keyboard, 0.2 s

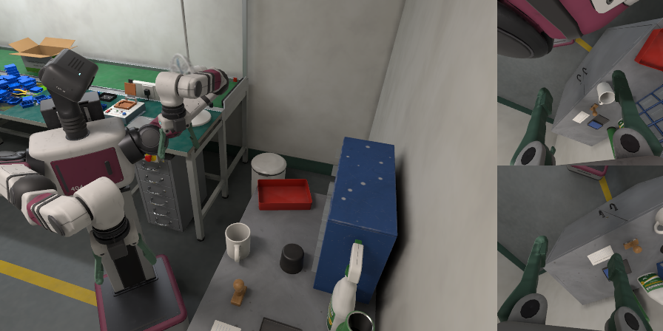R -274 625 444, 0 100 0, 90 0 44, 100. L -216 575 840, -1 100 -3, 85 2 53, 100. Camera 1743, 0 61 80, 100 0 0

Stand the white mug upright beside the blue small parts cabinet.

L> d18 f3 s17 k2 q11 j1
